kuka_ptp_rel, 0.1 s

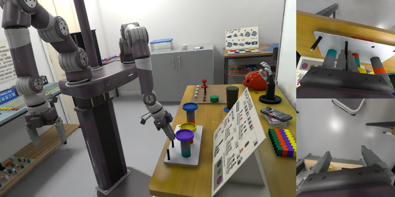R joints 66 29 11 132 -1 8 -14, 174 -445 982, 0 -1 -100, 78 62 0, 94. L joints -38 61 24 87 78 -20 -21, 438 -13 818, 37 13 -92, -35 94 0, 9. Torso joints 806. Base. Camera 917 -703 1364, -61 70 -37, 78 61 -13

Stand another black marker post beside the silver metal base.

L: PTP_REL {A1 0.02, A2 0.82, A3 0.14, A4 -0.84, A5 -0.32, A6 -0.02, A7 0.32}
L: GRIP(0.0)
